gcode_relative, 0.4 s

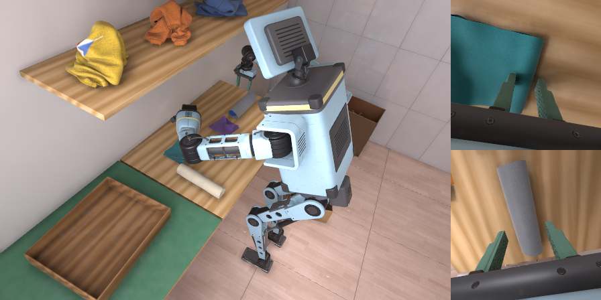R 491 -328 163, 0 0 -100, 100 1 0, 59. L 545 143 20, -1 4 -100, -1 -100 -4, 31. Base. Camera -139 1115 1149, 31 -65 -69, -85 -51 10

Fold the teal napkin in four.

T2 G91 G1 X0.1 Y0.0 Z-8.0
